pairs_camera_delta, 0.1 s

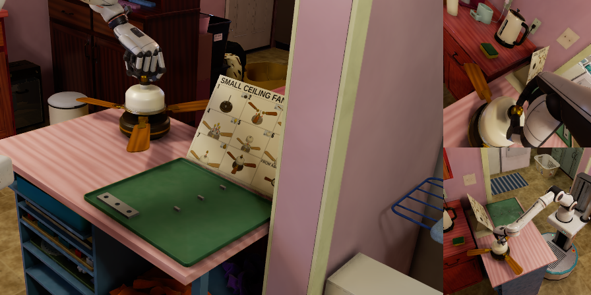R -253 -218 1803, -5 90 43, 91 23 -36, 10, tips 25 44 154, 25 86 156, 9 63 89, -14 60 80, -31 60 72. Base. Camera 765, 6 -90 -42

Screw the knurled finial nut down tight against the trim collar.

position x=-1 y=+0 z=+0 rotation rx=-1.6 ry=+15.6 rz=+7.8 grip=-10 thumb thumb_x=+0 thumb_y=+6 thumb_z=-1 index index_x=+1 index_y=-4 index_z=-2 middle middle_x=+0 middle_y=+0 middle_z=+0 ring ring_x=+0 ring_y=+0 ring_z=+0 little little_x=+1 little_y=-1 little_z=+1 | base forward=+0 left=+0 turn_left=+0.0
